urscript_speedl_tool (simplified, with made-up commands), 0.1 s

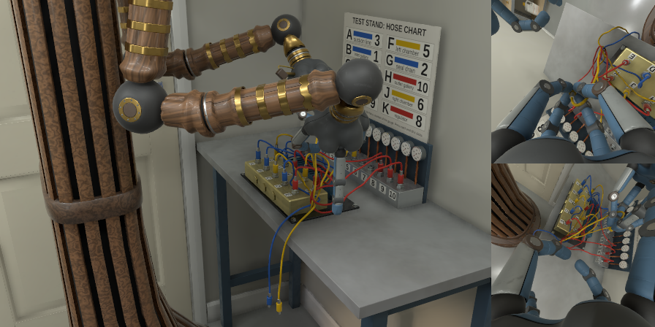R 164 409 1073, -10 71 70, 99 0 13, 17, tips 0 -19 163, 146 0 158, 0 18 162, -146 0 157. L 203 404 1238, 36 76 -54, -93 29 -21, 8, tips 0 13 179, 14 0 178, 0 -14 179, -14 0 179. Camera 1485, -1 38 93, 100 3 0

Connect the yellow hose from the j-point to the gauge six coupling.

right: speedl(in_tool([0.000, -0.005, -0.003, 0.00, 0.00, 0.00]), a=5)
right: rq_move(232)
right: set_thumb([0.000, 0.000, 0.000])
right: set_index([0.000, 0.000, 0.000])
right: set_middle([0.000, 0.000, 0.000])
right: set_ring([0.000, 0.000, 0.000])
left: speedl(in_tool([-0.058, -0.070, -0.008, 0.08, -0.36, -0.57]), a=5)
left: rq_move(255)
left: set_thumb([0.000, 0.000, 0.000])
left: set_index([0.000, 0.000, 0.000])
left: set_middle([0.000, 0.000, 0.000])
left: set_ring([0.000, 0.000, 0.000])
